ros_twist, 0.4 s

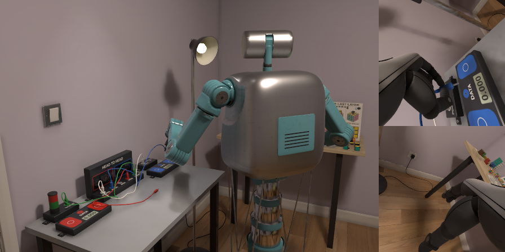R 367 -360 -12, 0 0 -100, 100 0 0, 96, tips 15 -12 123, 21 106 124, 4 106 125. L 528 311 123, 25 38 -89, -89 45 -6, 1, tips 19 -35 107, 18 -57 109, 7 -45 63. Base. Camera -1035 806 657, 90 -37 -23, -38 -92 -1

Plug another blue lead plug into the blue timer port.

right_twist: {linear: {x: 0.000, y: 0.000, z: 0.000}, angular: {x: 0.00, y: 0.00, z: 0.00}}
right_gripper: {position: 0.096}
right_thumb: {thumb_x: 0.000, thumb_y: 0.000, thumb_z: 0.000}
right_index: {index_x: 0.000, index_y: 0.000, index_z: 0.000}
right_middle: {middle_x: 0.000, middle_y: 0.000, middle_z: 0.000}
left_twist: {linear: {x: 0.080, y: 0.061, z: -0.073}, angular: {x: 0.65, y: -0.19, z: -0.23}}
left_gripper: {position: 0.000}
left_thumb: {thumb_x: 0.000, thumb_y: 0.000, thumb_z: 0.000}
left_index: {index_x: 0.000, index_y: 0.000, index_z: 0.000}
left_middle: {middle_x: 0.000, middle_y: 0.000, middle_z: 0.000}
cmd_vel: {linear: {x: 0.000, y: 0.000}, angular: {z: 0.000}}
